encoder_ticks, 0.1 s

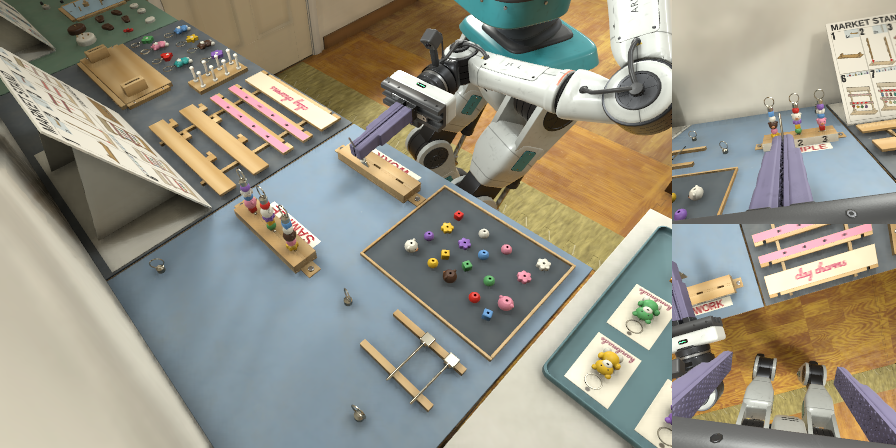R joints 105 0 -78 88 104 -102 90, 367 69 262, 0 0 -100, 0 -100 0, 128. L joints 23 55 -71 126 -43 -92 99, 482 318 95, 90 41 -14, 41 -91 -1, 1. Torso joints 346. Base. Camera 650 843 565, -13 -63 -77, -95 30 -8
3239,2053,1158,3047,3236,886,3077,128,2313,2672,1241,3487,1564,999,3173,1,346,0,0,2048

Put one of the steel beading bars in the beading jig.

3238,2053,1157,3048,3235,888,3077,128,2298,2563,1164,3379,1356,936,3201,0,347,0,0,2048
